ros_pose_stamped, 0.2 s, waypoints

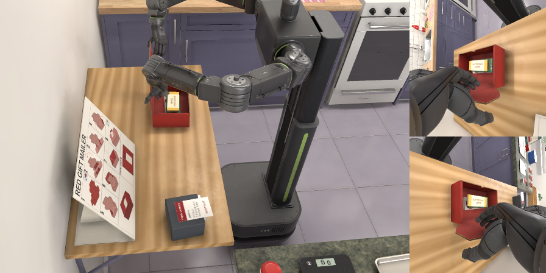R 551 -162 192, 47 -3 -88, -54 79 -31, 57, tips 12 4 104, 17 74 105, 4 74 105, -10 75 102, -23 76 91. L 566 147 192, 46 -3 -89, 62 73 30, 57, tips 12 -4 104, 18 -74 106, 3 -74 105, -11 -75 102, -23 -76 91. Base. Camera 565 1305 1200, -12 -68 -72, -99 12 5
right_pose: {position: {x: 0.5512, y: -0.1621, z: 0.1918}, orientation: {x: -0.315, y: 0.917, z: -0.092, w: 0.226}}
right_gripper: {position: 0.0573}
right_thumb: {thumb_x: 0.0124, thumb_y: 0.0043, thumb_z: 0.1045}
right_index: {index_x: 0.0172, index_y: 0.0742, index_z: 0.1053}
right_middle: {middle_x: 0.0035, middle_y: 0.0741, middle_z: 0.1050}
right_ring: {ring_x: -0.0105, ring_y: 0.0748, ring_z: 0.1023}
right_little: {little_x: -0.0226, little_y: 0.0760, little_z: 0.0911}
left_pose: {position: {x: 0.5661, y: 0.1470, z: 0.1915}, orientation: {x: 0.362, y: 0.901, z: 0.075, w: 0.226}}
left_gripper: {position: 0.0574}
left_thumb: {thumb_x: 0.0124, thumb_y: -0.0040, thumb_z: 0.1045}
left_index: {index_x: 0.0176, index_y: -0.0738, index_z: 0.1059}
left_middle: {middle_x: 0.0033, middle_y: -0.0742, middle_z: 0.1054}
left_ring: {ring_x: -0.0107, ring_y: -0.0746, ring_z: 0.1020}
left_little: {little_x: -0.0234, little_y: -0.0761, little_z: 0.0912}
base: {forward: 0.0000, left: 0.0000, turn_left: 0.000}

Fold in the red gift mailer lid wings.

right_pose: {position: {x: 0.5515, y: -0.1411, z: 0.1682}, orientation: {x: -0.315, y: 0.917, z: -0.091, w: 0.226}}
right_gripper: {position: 0.0563}
right_thumb: {thumb_x: 0.0126, thumb_y: 0.0048, thumb_z: 0.1045}
right_index: {index_x: 0.0171, index_y: 0.0738, index_z: 0.1050}
right_middle: {middle_x: 0.0035, middle_y: 0.0743, middle_z: 0.1050}
right_ring: {ring_x: -0.0104, ring_y: 0.0746, ring_z: 0.1024}
right_little: {little_x: -0.0226, little_y: 0.0762, little_z: 0.0910}
left_pose: {position: {x: 0.5651, y: 0.1260, z: 0.1680}, orientation: {x: 0.359, y: 0.902, z: 0.075, w: 0.226}}
left_gripper: {position: 0.0577}
left_thumb: {thumb_x: 0.0123, thumb_y: -0.0041, thumb_z: 0.1045}
left_index: {index_x: 0.0176, index_y: -0.0740, index_z: 0.1059}
left_middle: {middle_x: 0.0034, middle_y: -0.0744, middle_z: 0.1054}
left_ring: {ring_x: -0.0106, ring_y: -0.0747, ring_z: 0.1020}
base: {forward: -0.0002, left: 0.0005, turn_left: 0.000}
